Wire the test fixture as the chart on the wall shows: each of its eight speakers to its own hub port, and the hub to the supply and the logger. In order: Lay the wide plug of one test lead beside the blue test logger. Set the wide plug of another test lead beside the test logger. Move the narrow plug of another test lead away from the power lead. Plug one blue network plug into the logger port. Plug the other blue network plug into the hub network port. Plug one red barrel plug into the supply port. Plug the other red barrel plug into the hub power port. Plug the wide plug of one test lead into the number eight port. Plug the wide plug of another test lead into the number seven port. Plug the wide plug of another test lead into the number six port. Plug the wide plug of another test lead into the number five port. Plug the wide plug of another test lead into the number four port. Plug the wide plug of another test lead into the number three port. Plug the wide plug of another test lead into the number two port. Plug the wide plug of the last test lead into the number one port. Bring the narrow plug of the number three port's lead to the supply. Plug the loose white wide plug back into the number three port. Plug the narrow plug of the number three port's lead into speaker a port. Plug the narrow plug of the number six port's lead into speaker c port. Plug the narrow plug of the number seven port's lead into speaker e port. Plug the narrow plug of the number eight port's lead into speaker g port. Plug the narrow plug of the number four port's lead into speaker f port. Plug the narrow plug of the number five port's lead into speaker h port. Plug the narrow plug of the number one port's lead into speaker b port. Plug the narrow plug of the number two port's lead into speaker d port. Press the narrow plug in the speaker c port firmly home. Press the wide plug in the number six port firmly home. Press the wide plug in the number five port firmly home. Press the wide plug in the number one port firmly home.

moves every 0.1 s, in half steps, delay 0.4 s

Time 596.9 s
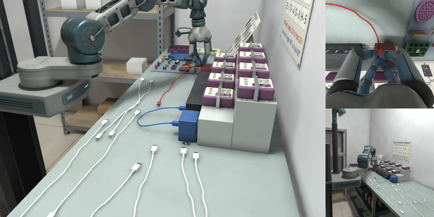C526 R546594571513599497585490552013t500479658i517500657m500510657r491500658e480522530

R499500502499500493500t500501500i502500500
R497500501496500487500i502500500
R496502500494500477500i502500500
R492504503491500469500i502500500
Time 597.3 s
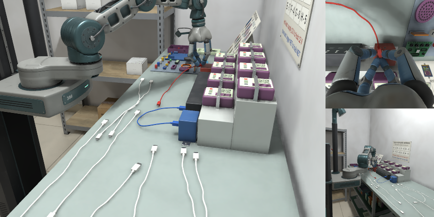C526 R546595571513599497585490552017t500474658i522500658m500510657r491500658e480522530

R490504502491500464500i502500500e455488504
R490504502491500464500i502500500e457498505
R493504501491500464500i502500500e462502512
R494504499491502469500
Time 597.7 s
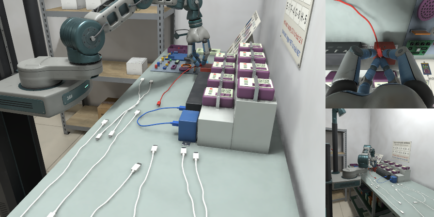C526 R546595571526596494583481552016t500475658i524500659m500510657r491500658e474518531

R496504500494502477500
R497502501496500487500i500500499
R497500501496500494500
R497500501499500497500
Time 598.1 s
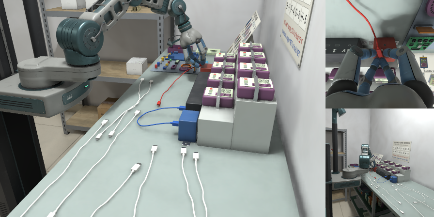C526 R545595571549586488576464554016t500475658i526500659m500510657r491500658e466518532

hold
hold
Rt500506500i495500500m500496500r503500500
hold
